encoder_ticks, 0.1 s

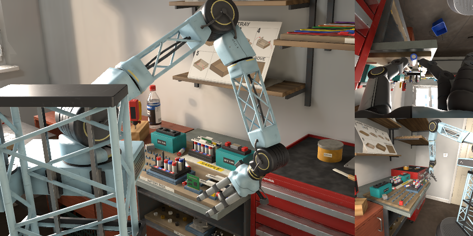R joints 43 59 -28 118 77 66 91, 400 -359 907, 46 48 -74, -72 69 0, 27, tips 0 -26 176, 30 124 158, 0 24 178, -30 123 158. Torso joints 666. Base. Camera -934 -416 1633, 94 16 -31, 16 -99 -4
2533,2721,1733,3389,2922,2800,3079,27,0,-26,176,30,124,158,0,24,178,-30,123,158,666,0,0,2048

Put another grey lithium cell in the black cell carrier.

2538,2734,1739,3384,2929,2796,3071,24,0,-24,176,30,125,157,0,21,178,-30,125,156,667,0,0,2048
